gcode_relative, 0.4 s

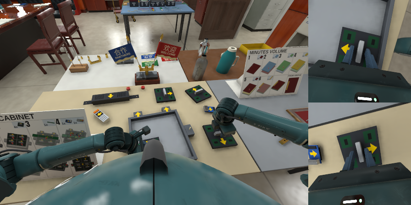R 399 -336 44, 3 -30 -95, -99 -13 1, 30. L 307 26 37, 11 -50 -86, -98 -21 0, 34. Base. Head 0 49. Camera 108 0 596, 66 0 -75, 0 -100 0

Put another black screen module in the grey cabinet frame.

T1 G91 G1 X0.1 Y-3.6 Z-11.3 A0.0 B0.0 C0.0 S29.2
T2 G91 G1 X0.1 Y0.1 Z-0.4
